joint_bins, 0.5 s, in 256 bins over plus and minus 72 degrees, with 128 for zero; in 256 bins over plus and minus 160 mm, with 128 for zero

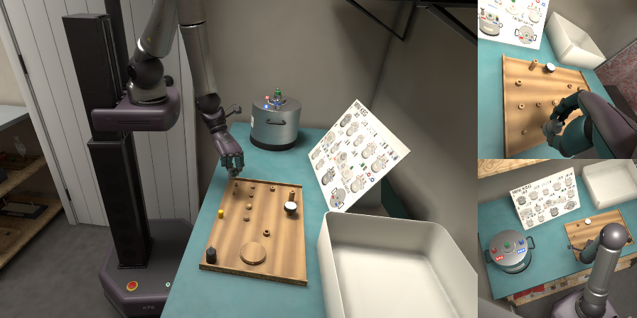R joints 45 38 16 138 37 -38 -18, 348 -205 876, 0 0 -100, 57 -82 0, 18, tips 15 29 124, 24 62 125, 6 63 125, -10 42 56, -22 42 51. Torso joints 737. Base. Camera 290 -996 1394, 9 85 -51, 100 -8 4

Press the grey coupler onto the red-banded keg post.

101 108 139 131 165 135 106 9 128 128 128 128 128 128 128 128 128 128 128 128 128 128 128 128 128 128 128
